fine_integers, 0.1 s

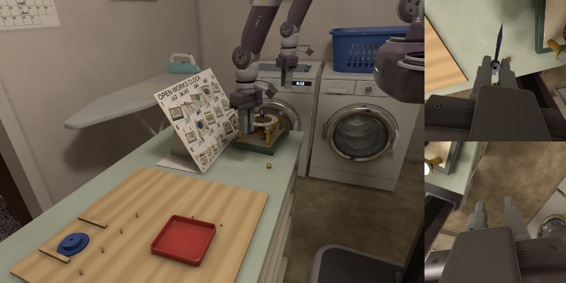R 453 -279 183, 0 0 -100, 59 -81 0, 29. L 480 136 144, 0 -1 -100, -44 -90 1, 15. Base. Camera 207 851 478, 44 -78 -44, -89 -46 -6
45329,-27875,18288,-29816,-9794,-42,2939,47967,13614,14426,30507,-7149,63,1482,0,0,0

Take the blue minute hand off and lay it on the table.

45353,-27855,18283,-29810,-9794,-36,2939,47843,16895,10738,29912,-9541,121,0,-2,3,0
